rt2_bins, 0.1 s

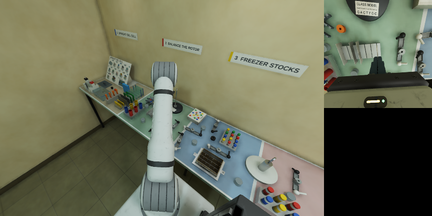R 425 -480 902, 1 0 -100, -100 -3 -1, 0. Base. Camera -22 86 1580, 48 -57 -67, -76 -64 0

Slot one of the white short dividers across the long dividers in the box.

0 110 132 128 128 128 128 254 128 128 128
